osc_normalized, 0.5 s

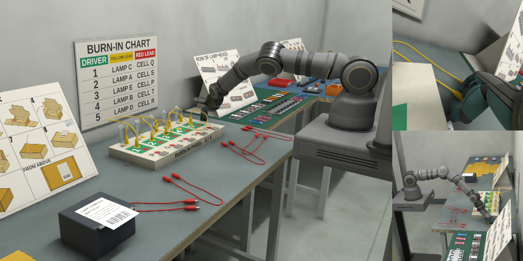R 671 -112 -2, 17 13 -98, 61 -79 0, 11, tips 14 23 91, 14 56 92, 5 37 62. Base. Camera -141 1209 499, 51 -80 -32, -84 -54 2

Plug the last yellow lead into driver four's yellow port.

[0.001, 0.002, 0.006, 0.000, 0.000, 0.000, 0.96, 0.000, 0.022, 0.000, 0.009, -0.054, 0.000, 0.000, 0.000, 0.000, 0.000, 0.000, 0.000]
